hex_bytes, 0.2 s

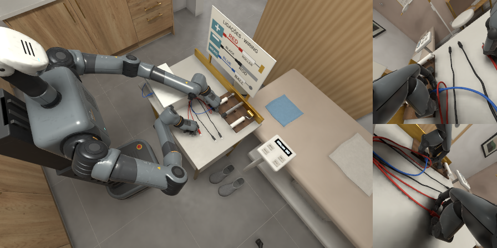R 27 1027 397, 5 98 -18, 100 -5 3, 2, tips 17 32 107, 25 58 109, 6 44 75, -13 40 67. L 161 996 540, 11 99 8, -82 4 57, 0, tips 15 -35 107, 25 -54 110, 6 -45 63, -14 -43 56. Base. Camera 1827, 0 92 40, 100 0 0

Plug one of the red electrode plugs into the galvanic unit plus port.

800800800800800800FFE7FB7FE7F87FF7F47FA800800800800800800800800800800800800FFF800800800800800800800800800800800800800800800
